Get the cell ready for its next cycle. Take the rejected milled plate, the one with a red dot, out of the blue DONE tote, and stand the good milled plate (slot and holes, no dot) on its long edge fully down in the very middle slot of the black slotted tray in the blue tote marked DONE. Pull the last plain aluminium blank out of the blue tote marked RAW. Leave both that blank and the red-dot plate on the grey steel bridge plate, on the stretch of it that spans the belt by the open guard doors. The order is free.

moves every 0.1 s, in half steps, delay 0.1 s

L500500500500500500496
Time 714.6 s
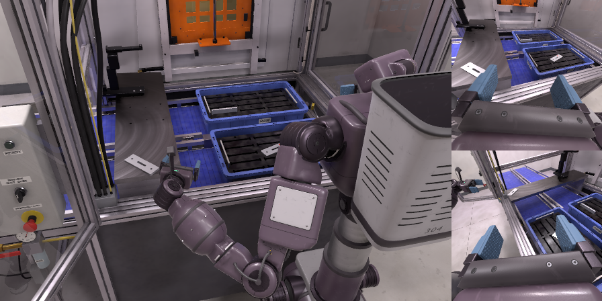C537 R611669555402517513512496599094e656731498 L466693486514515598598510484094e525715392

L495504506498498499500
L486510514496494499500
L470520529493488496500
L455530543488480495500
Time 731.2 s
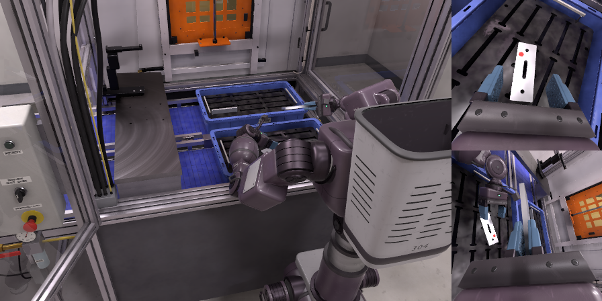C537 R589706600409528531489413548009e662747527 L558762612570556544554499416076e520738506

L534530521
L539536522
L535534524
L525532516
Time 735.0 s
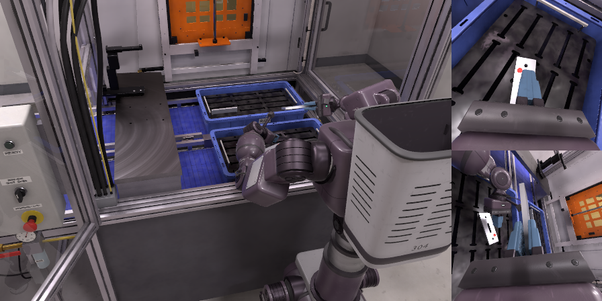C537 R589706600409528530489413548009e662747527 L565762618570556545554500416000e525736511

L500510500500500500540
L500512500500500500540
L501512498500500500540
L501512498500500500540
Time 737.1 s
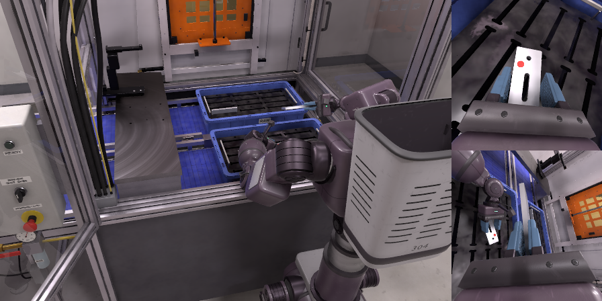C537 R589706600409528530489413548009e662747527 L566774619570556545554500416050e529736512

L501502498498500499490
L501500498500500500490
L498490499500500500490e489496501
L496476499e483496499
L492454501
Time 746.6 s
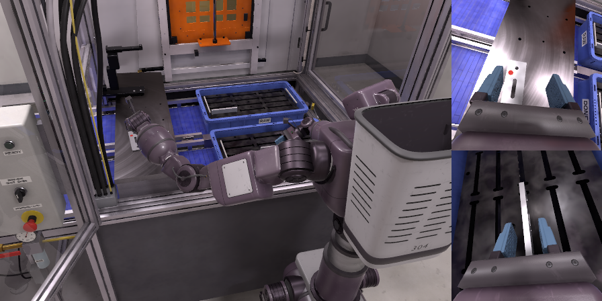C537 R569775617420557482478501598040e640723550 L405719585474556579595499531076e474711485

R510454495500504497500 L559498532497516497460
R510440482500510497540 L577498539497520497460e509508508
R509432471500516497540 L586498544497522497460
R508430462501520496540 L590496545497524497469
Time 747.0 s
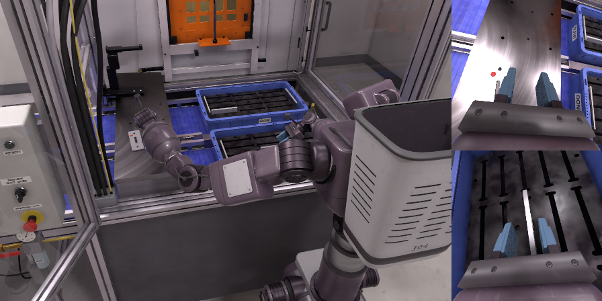C537 R570765615420559486483501599040e645732542 L418719592484558580598499521024e476712487

R507426451501524493540 L595496549498526496500
R507424443501530493540 L599498553498526496500
R513430432500534494533 L605498552497526495500
R524442429500536497500 L608496552495528496500
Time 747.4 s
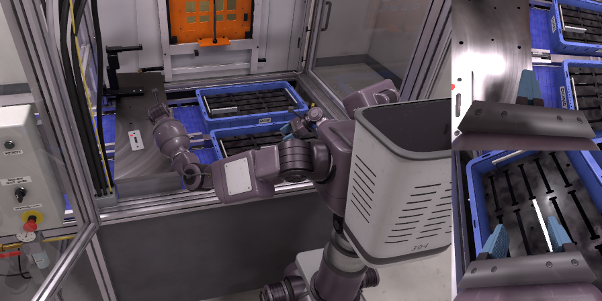C537 R572749605422562501501500600083e647743529 L437718602499559581600496503000e480714493

R541464427502534501500 L608496555495528496500
R555484426503534505500 L610494556497530495500e523494544
R569504425502534510500 L611496555497528495500
R578516424504534514500 L611498552497528497500
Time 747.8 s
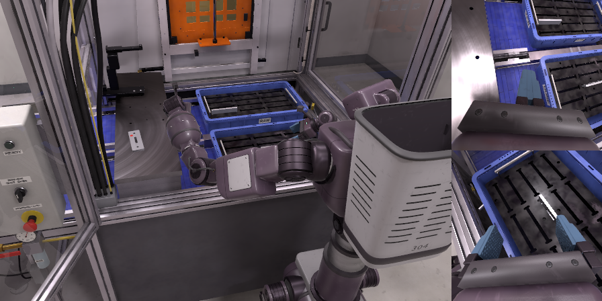C537 R582743588423560523528499596094e651754508 L462717614519561576598492481000e485714502

R583522424504534514500e535536357 L611496552498528499500
R586524423505534512500 L611496552500530497500
R586524423507534514500 L610496549501528498500
R585524425507532514500 L610498546503528500500
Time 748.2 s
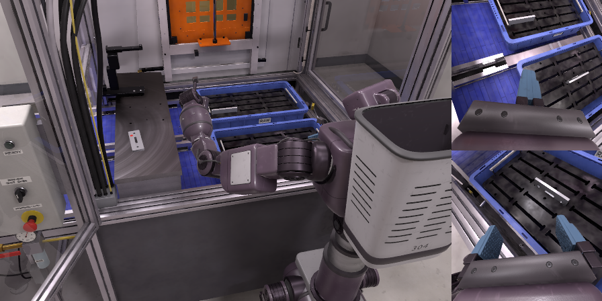C537 R597746575425553541547499588094e657759478 L482717623533562571593491464000e493713512

R585524428510532513500 L611498545504528501500
R588524430511534515500e527474345 L613496546504528501500
R591528430514534514500e531460346 L613496546506528502500
R591528430514534514500e534450355 L613496543506528502500
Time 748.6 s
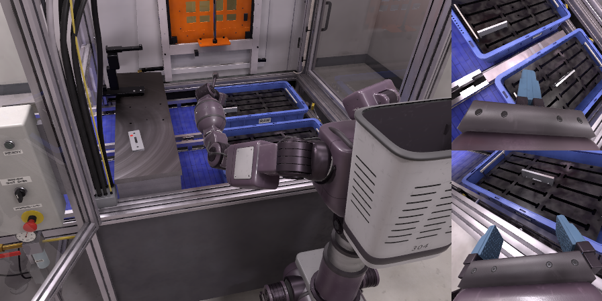C537 R615751560433542561567499574094e662754446 L505716633546560565584493447000e502711522

R588528436514534512500e535444369 L613498543504526501500
R588530443512536510500e535442388 L611500545504526501500
R587530450511538509500e531444405 L611496545506528500500
R586534458508538506500e526448423 L610496544506528502500
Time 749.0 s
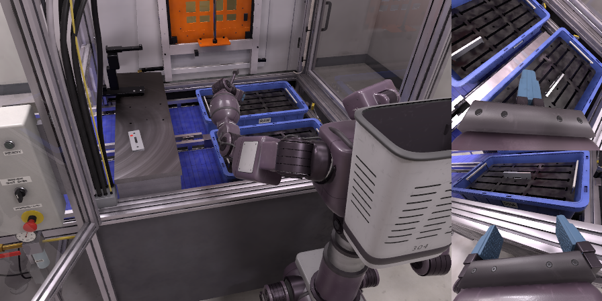C537 R633756547447530579583499556094e669743423 L527716642557559557573496432000e514705532

R582536465506540502500e516454440 L598498539504524501500
R583538471504540501500e509460452 L586496534504520501500
R583540471504540501500 L564500523503516500500
R581538472504540501500 L543498518502510501500
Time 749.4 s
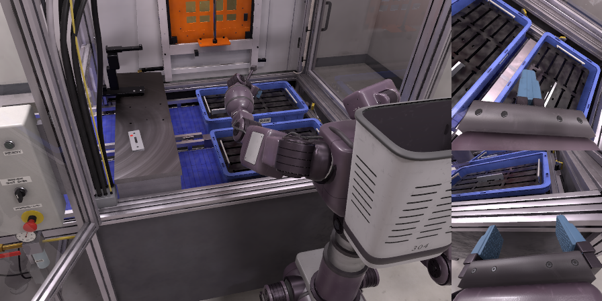C537 R650764540471526592595500531094e672734412 L547715649566557549560499420000e526695541

R581536472504542501500 L519500508
R581536469504542501500 L506500502500502500500
R581538469504540501500
R581538469504540501500e511490491
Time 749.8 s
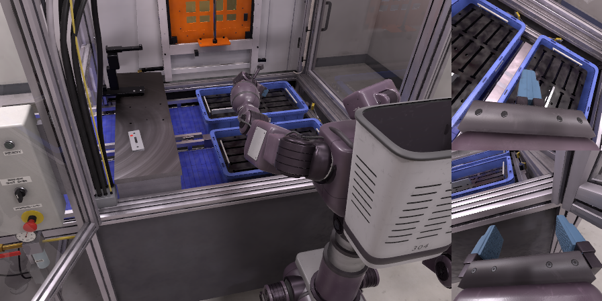C537 R667771534498523597600500502094e673730408 L551715651567557547557499418000e528692543

R575534474503536500500e512496495
R563528475503532500500
R547522482503524500500
R532514488502516501500
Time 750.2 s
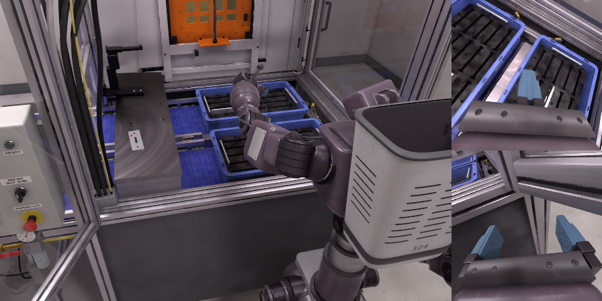C537 R681778528521521595598500478094e676729407 L551716651568557547557499418000e528693543

R516508493500508500500
hold
hold
R499500502
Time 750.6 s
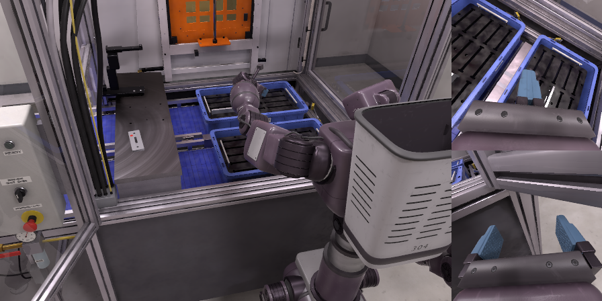C537 R684779527526521594596500473094e675729407 L551715651567557547557499418000e528693543

hold
hold
hold
Le491494498
Le484490497
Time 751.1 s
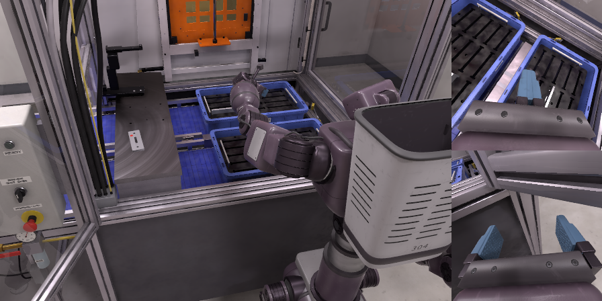C537 R684779527526521594596500473094e675729407 L551715651568557547557499418000e528692543

Le479486497
Le480488499
L499498502e480486499
Le483484499
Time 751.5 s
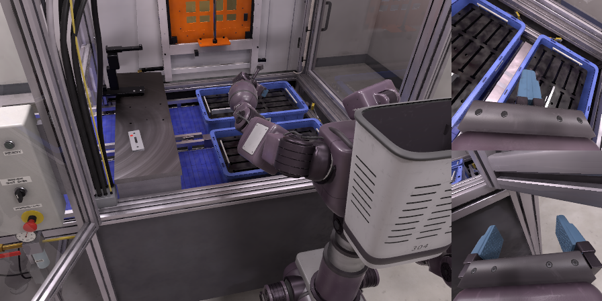C537 R684779527526521594596500473094e675730407 L551716651568557547557499418000e524690543

Le484482497
Le486484498
Le484482500
L500500500502500501500e486482498
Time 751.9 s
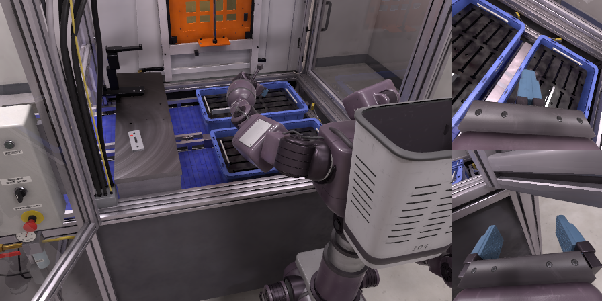C537 R684779527526521594596500473094e675730407 L551716651568557547557499418000e521686543

Le487480500
L500498500e490480499
Le490480502
Le492480501
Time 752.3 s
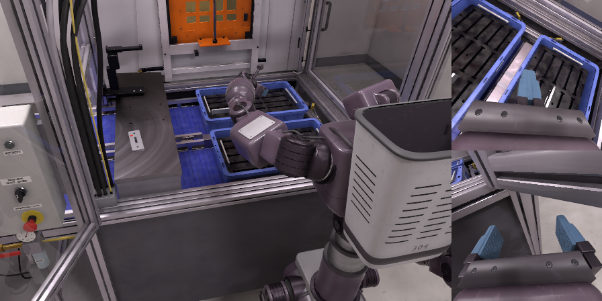C537 R684779527526521594596500473094e675729407 L551715651567557547557500418000e518682543

Le493478502
Le496476502
Le496478502
Le497478503
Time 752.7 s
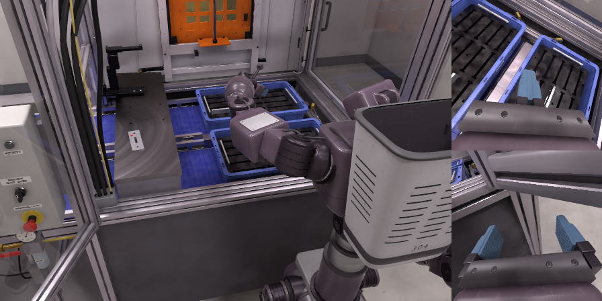C537 R684779527526521594596500473094e675729407 L551715651567557547557500418000e517678543

hold
Le499484502
hold
L499498502
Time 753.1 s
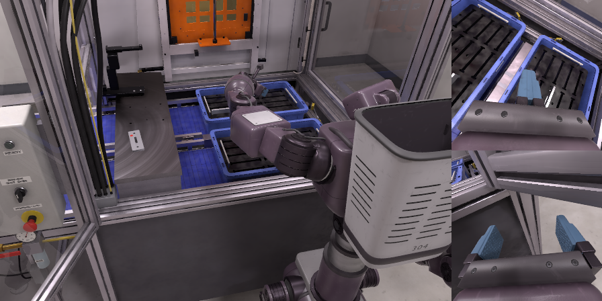C537 R684779527526521594596500473094e675730407 L551716651567557547557500418000e517675544

hold
hold
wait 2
R500504500 L500498500
R500510500e496506502 Le486500498
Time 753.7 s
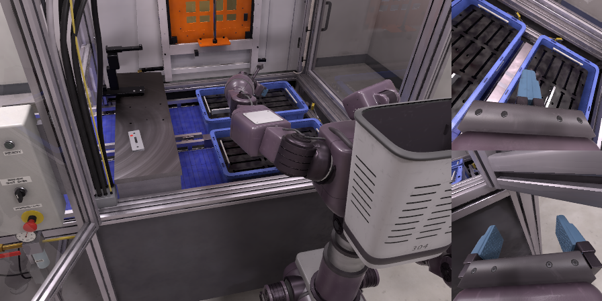C537 R684779527526521594596500473094e675730407 L551715651567557547557500418000e517675544

R500516500e496510502 Le476502498
R500520500e500514503 L498500499e469506500
R500522500e507514504 Le466504500
R501528498e509518505 L500494500e465506501
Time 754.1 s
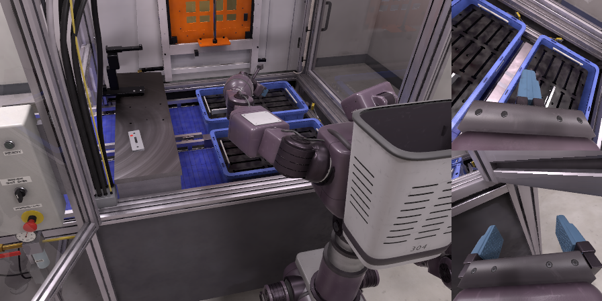C537 R684783527526521594596500473094e675732408 L551715651567557547557500418000e512676544

R501534498497500500500e509520505 L500496500e461508503
R500538500e509522508 Le458508503
R500538500e512522510 L500496500e456508505
R500542497e515522513 L500494500e455508506
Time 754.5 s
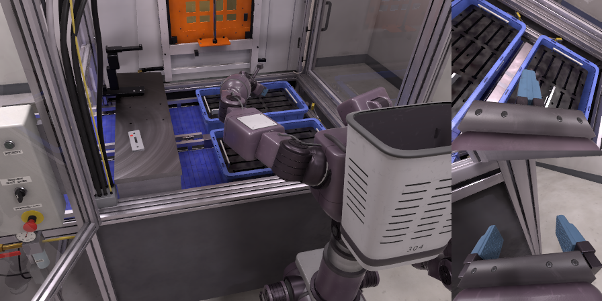C537 R684791526526522594596500473094e677736409 L551715651567557547557500418000e504677545

R500544500e517522514 Le457510508
R500546500e517524517 L500498500e457510508
R500546500e517522517 Le458510509
R500548497e517522520 Le460510510
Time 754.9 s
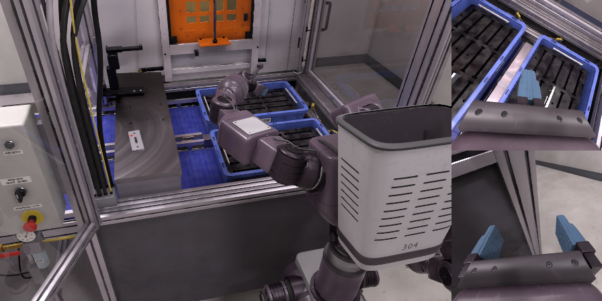C537 R684799526526522594596500473094e681741412 L551715651567557547557500418000e495679546

R499548502e516522521 Le461512512
R499548502e517520523 Le464514511
R500544500e515520523 Le467516511
R500542500e515518523 L502496501e470516511
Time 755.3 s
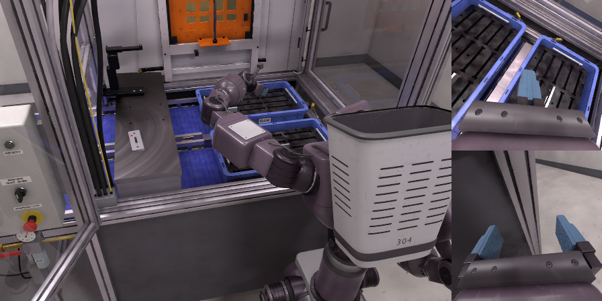C537 R684809526526522594596500473094e684745417 L551715651567557547557500418000e487682549

R500540500e512518523 Le471518512
R500538503e512516523 Le471518512
R500534503e510516522 L500502500e475518511
R499530502e509516521 Le479516509
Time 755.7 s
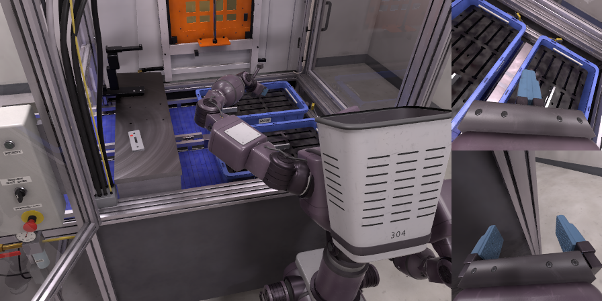C537 R684817526526522594596500473094e686749421 L551715651567557547557500418000e482686551

R499526502e507514516 L500500500e485514508
R499522502e504512514 Le488514508
R500518503 L500506503
R502512501503500500500e504508508 L500504500e493510505
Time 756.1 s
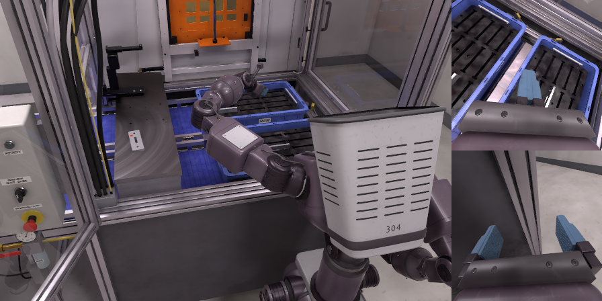C537 R684821527526522594596500473094e687751424 L551715651567557547557500418000e479688553

R500506500e505506507
R500504500
hold
hold
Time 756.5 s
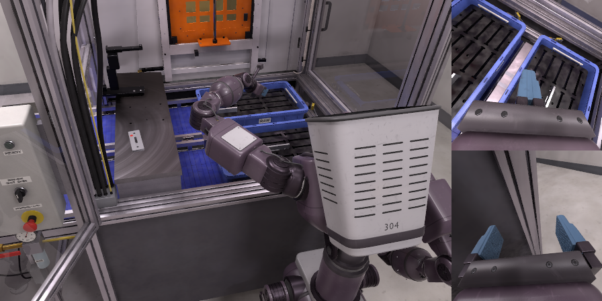C537 R684822527526520594596500473094e688752425 L551715651567557547557500418000e479689553

hold
hold
L499502502
R500498500 L501496498
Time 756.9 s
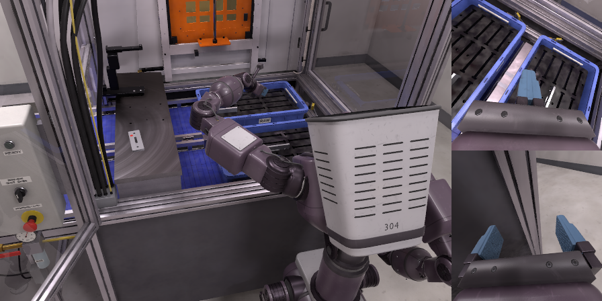C537 R684822527526521594596500473094e688752425 L551715651567557547557500418000e479689553

Re499498502 L500496500e493504502
Re500496503 L500498500e488512505
R499500502e502494507 Le485520508
R497496503502500501500e504494508 Le484520507
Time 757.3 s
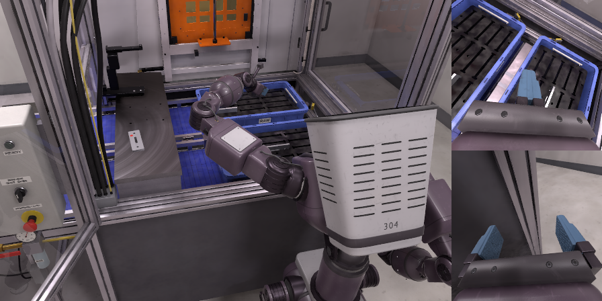C537 R684822527526521594596500473094e688751426 L551715651567557547557499418000e477691554

R500498500e505494510 Le484524510
Re504492511 Le484530510
Re505492512 Le484534513
Re504490514 L500498500e485534511
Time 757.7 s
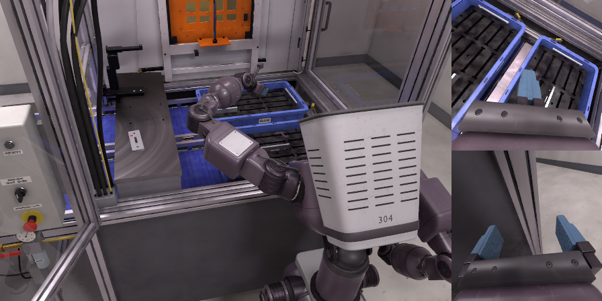C537 R684822527526521594596500473094e689749428 L551715651567557547557500418000e474697556

Re504490514 Le487534512
R500500500e502490513 L500500500e490534512
R498502499e504492511 L500502500e492530512
Re502494510 Le495524509
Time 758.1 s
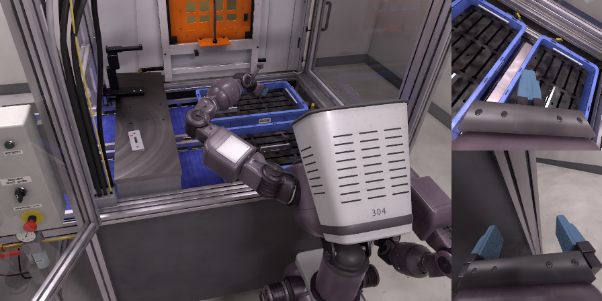C537 R684822527526521594596501473094e689747430 L551715651567557547557500418000e472703559

L500502500
Re502498504 Le498514506
hold
hold
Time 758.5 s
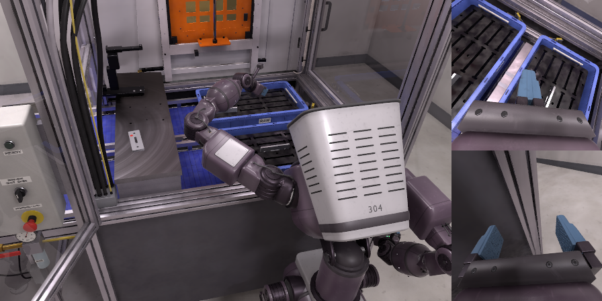C537 R684822527526521594596501473094e690747431 L551715651567557547557500418000e471706560

hold
hold
hold
R500502500498500499500
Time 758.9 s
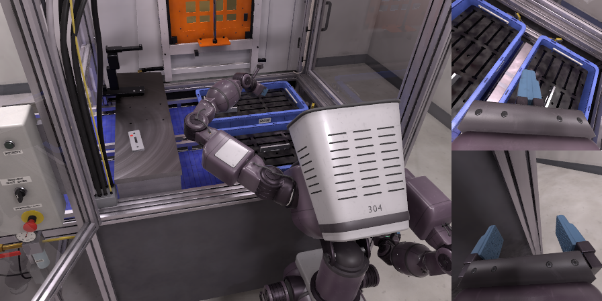C537 R684822527526520594596501473094e690747431 L551715651567557547557500418000e471706560

L498508506
L492520519500504506500
L479542540504510511500
L468562559507516516500
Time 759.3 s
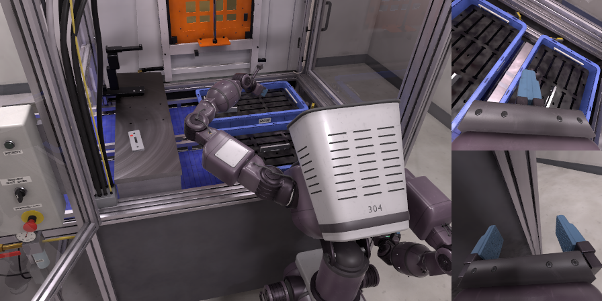C537 R684822527527521594596500473094e689747431 L550718653567559546556502417000e472708562

L459576573509518521500
L457582579509518523500
L458584577509518523500e541536551
L458588574507518522500e547536550
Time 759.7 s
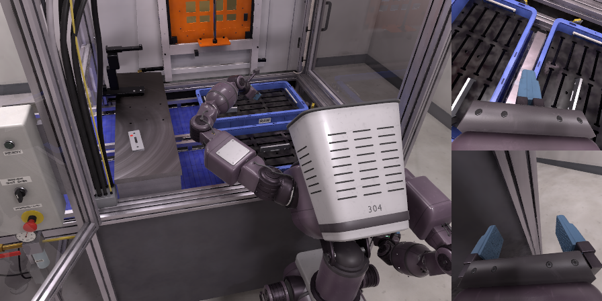C537 R684823527527521594596500473094e689747431 L542732668563565541544514411000e479716571

L458590574509518521500e552540550
L459590573509516521500
L461588567509516521500
L467588561506514518500
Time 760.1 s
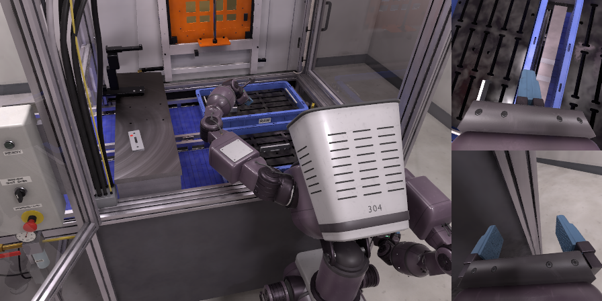C537 R684822527527521594596500473094e689747431 L533750682558572537530524408000e491725582

L475580545505510512500
L486570525504504508500
L494556510
L499542504
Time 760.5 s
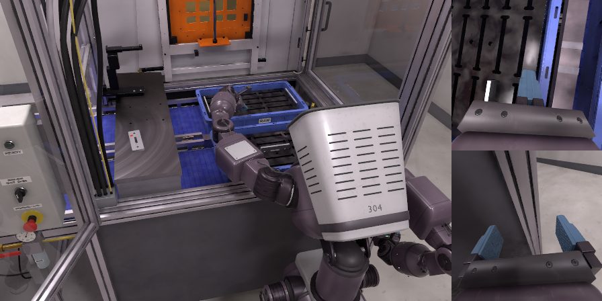C537 R684822527527521594596500473094e689747431 L529766690555575536522528407000e500733587

L500526497
L502512488
L504502480e464492480
L507500470
